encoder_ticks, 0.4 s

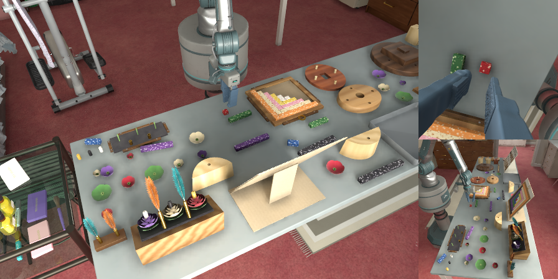R joints 10 31 125 -2 23 -108, 461 -96 60, 1 1 -100, -99 -17 -1, 27. Torso joints 161. Base. Camera 1384 -395 860, -67 15 -73, 27 96 -5
2162,2401,3468,2030,2314,816,27,161,0,0,2048

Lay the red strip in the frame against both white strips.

2175,2404,3466,2015,2311,817,27,161,0,0,2048
